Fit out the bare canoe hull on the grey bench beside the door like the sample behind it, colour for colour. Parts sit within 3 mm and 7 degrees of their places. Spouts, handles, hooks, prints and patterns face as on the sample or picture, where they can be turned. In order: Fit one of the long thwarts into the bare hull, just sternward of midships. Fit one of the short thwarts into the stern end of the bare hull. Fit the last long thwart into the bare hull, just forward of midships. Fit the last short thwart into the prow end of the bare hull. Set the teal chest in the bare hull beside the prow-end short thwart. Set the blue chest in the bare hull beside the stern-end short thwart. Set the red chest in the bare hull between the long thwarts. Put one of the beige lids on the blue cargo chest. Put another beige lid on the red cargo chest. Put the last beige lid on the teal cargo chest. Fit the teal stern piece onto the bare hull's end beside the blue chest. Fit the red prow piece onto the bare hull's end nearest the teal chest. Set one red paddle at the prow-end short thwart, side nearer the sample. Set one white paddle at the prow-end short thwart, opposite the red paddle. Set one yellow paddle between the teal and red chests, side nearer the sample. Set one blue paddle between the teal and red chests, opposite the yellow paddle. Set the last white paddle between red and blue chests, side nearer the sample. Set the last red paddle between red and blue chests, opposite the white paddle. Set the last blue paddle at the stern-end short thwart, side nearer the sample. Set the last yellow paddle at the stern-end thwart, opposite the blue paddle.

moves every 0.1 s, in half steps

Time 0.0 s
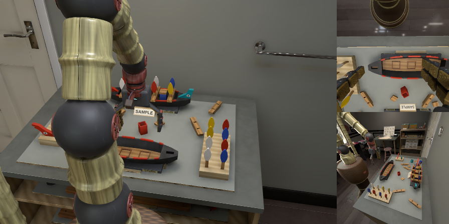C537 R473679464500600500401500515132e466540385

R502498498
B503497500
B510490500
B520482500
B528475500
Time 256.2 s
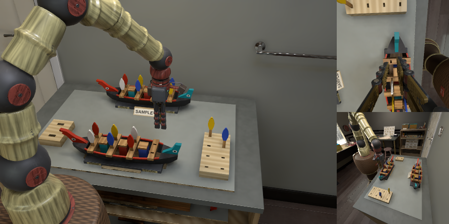C537 R492688486499600499481499402020e440553423

R604492513
R604496513
R605500515
R605504515
R605504515
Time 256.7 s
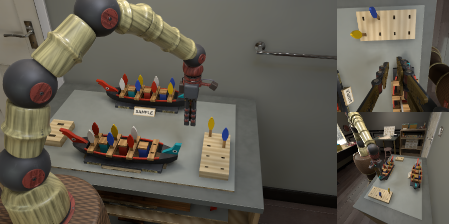C537 R521688490499600499481499402020e456562430

R604506513
R602508513
R598512513
R592516513
R578518511
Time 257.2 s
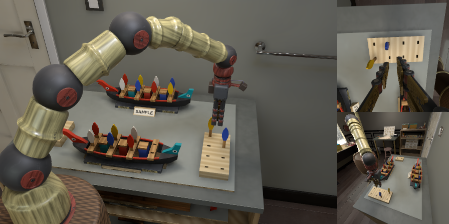C537 R549692494499600499481499402020e474577436

R562520508
R540522505
R520522501
R506516500
R498506498
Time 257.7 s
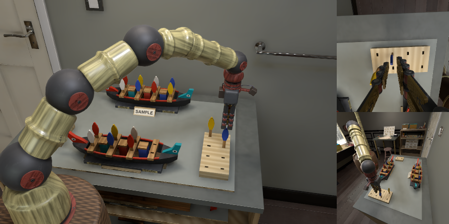C537 R559698496499600499481499402020e481587438

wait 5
R496496498
hold
hold
hold
R498508498
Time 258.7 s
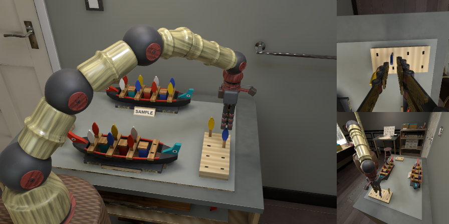C537 R559698496500600500481500402020e481587438

R498522500
R498534500
R498538500
R496540498
R496534498
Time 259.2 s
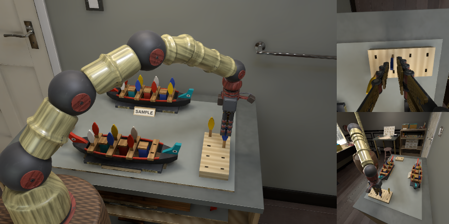C537 R559708496500600499481499402020e483592440

R498524498
R496516496
hold
R498498498
hold
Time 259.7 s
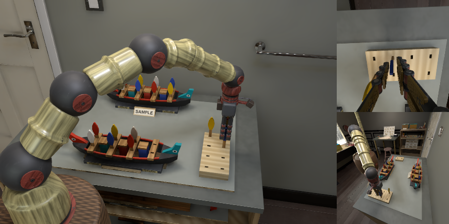C537 R559713496500600500481500402020e484594441

hold
R498496498500500500480
hold
hold
hold
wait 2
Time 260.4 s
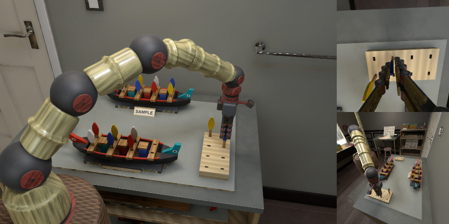C537 R559713496500600499481499402010e484594441

hold
hold
R498494498
R496484498
R496472498
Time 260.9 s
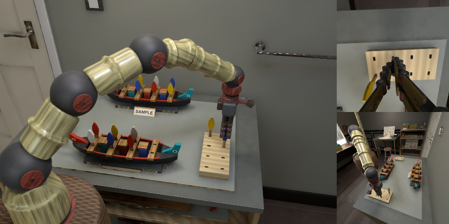C537 R559712496500600499481499402006e484593440

R498464498
R498462498
R498456498
R498448498
R496448498
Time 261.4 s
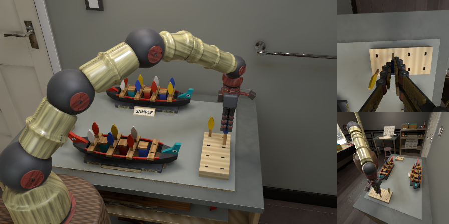C537 R559703496500600500481500402006e482588439

R496454498
R498464498
R498472498
R498484498
hold
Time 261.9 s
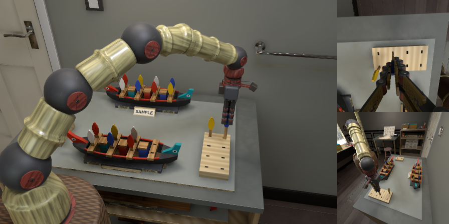C537 R559693496500600500481500402006e480585438

hold
R488482498
R474468497
R448458494
R424458491
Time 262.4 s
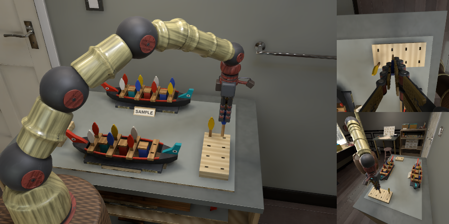C537 R554689495500600500481500402006e476579436

R408464491
R402472491
R400480491
R400484491500500502500
R400488491
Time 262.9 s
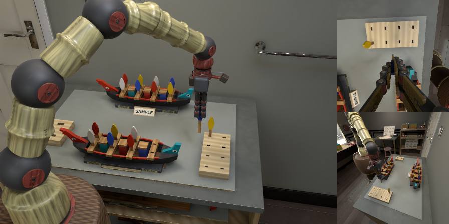C537 R528683493501600500481500402006e459563431

R398490489
R398492489
R398496489
R400500491
R402506491
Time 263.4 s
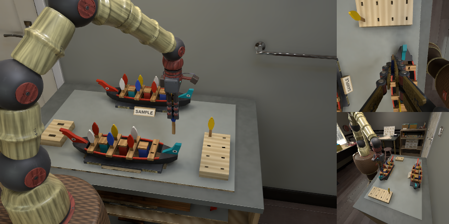C537 R504682491501600500481500402006e443554425

R410512491
R422518493
R448526496
R470532495
R488532496
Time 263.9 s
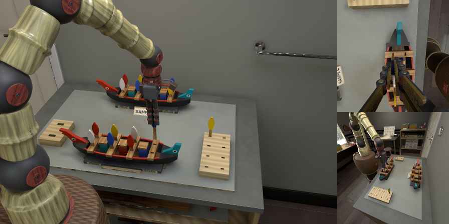C537 R484689489500600500481500402006e437552425

R498524498
R500510498
hold
hold
hold
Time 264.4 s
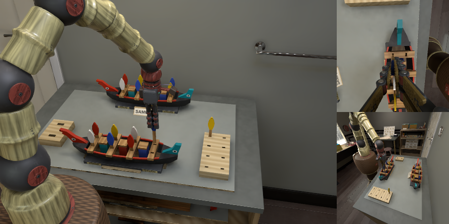C537 R484692489500600500481500402006e437554426

hold
hold
R498500498
R498502498
R498504498
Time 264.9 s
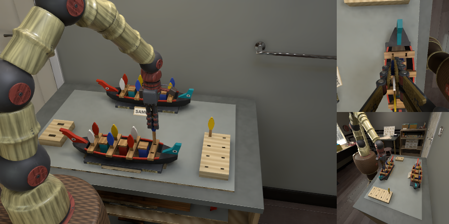C537 R484693489500600500481500402006e438554426

R498506498
R498508498
R498508498
R498508498
R498508498
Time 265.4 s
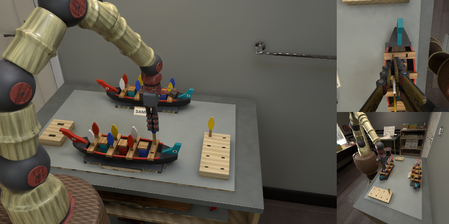C537 R484696489500600500481500402006e439555427

R498508498
R498508498
R498508498
R498506498
R498506498
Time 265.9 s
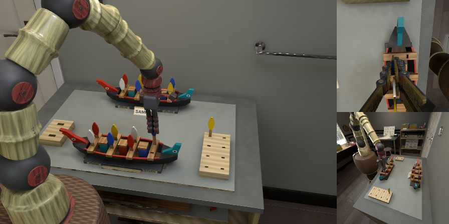C537 R484699489500600500481500402006e440556429

R498508498
R498508498
R498508498
R498508498
R498508498
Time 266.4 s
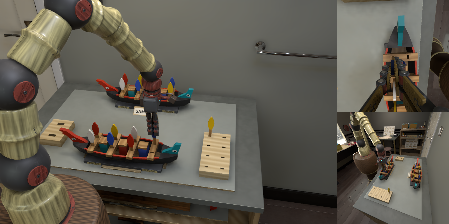C537 R484702489500600500481500402006e441558430

R498508498
R498508498
R498508498
R498508498
R498506498
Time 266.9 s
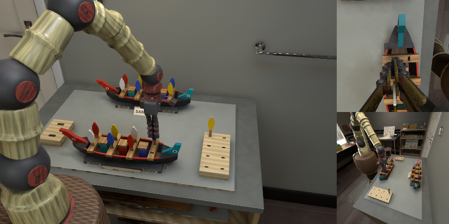C537 R484705489500600500481500402006e442559431

R498506498
R498508498
R498508498
R498506498
R498496498
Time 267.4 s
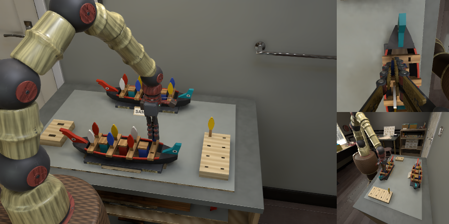C537 R484707489500600500481500402006e442560432

hold
hold
hold
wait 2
R498496498500500500514
hold
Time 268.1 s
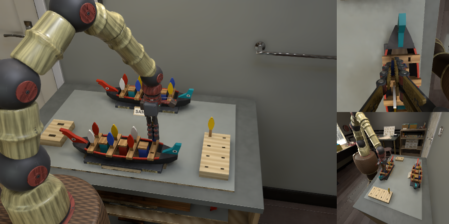C537 R484707489500600500481500402006e442560432

hold
hold
hold
hold
R498490498
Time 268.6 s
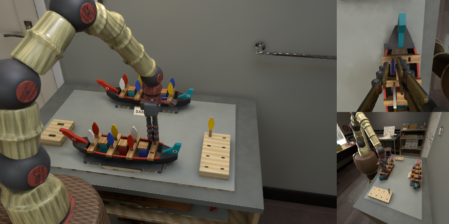C537 R484707489500600500481500402020e442560432

R498474498
R500450500
R504424500
R522422507
R553440520
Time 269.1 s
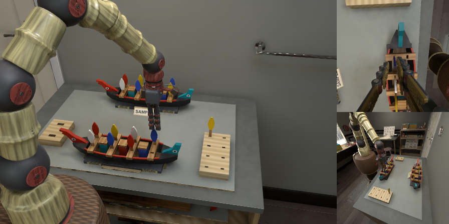C537 R486693490500600500481500402020e439555427

R579464533
R593480537
R593488535
R591490533
R589494533
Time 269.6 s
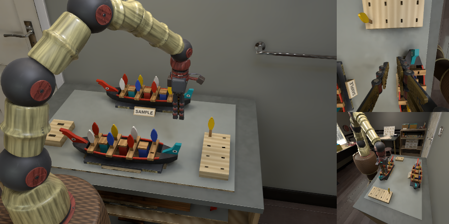C537 R512687501499600499481499402020e451561434

R589500533
R589504535
R589508535
R585514533
R577518529
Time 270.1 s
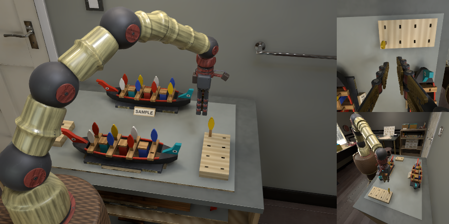C537 R534690510499600499481499402020e467576443

R563520524
R545522519
R528524511
R514522504
R504516500
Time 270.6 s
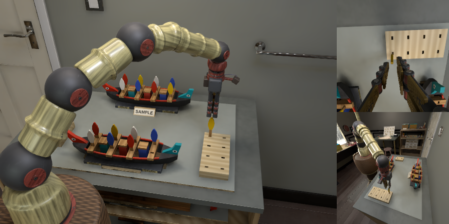C537 R547698515499600499481499402020e475588448

hold
hold
hold
hold
R496510498
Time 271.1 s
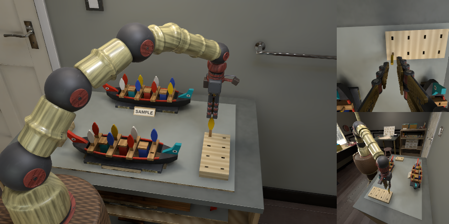C537 R546698515500600500481500402020e475589448

R496524498
R496536498
R498538498
R496538496
R496534498
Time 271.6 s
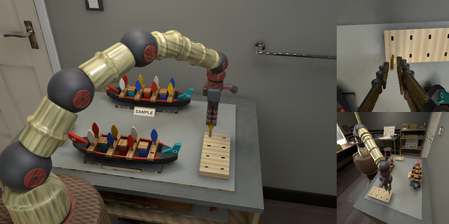C537 R546709515499600500481499402020e477593449

R496526498
R498518498
R498506498
hold
hold
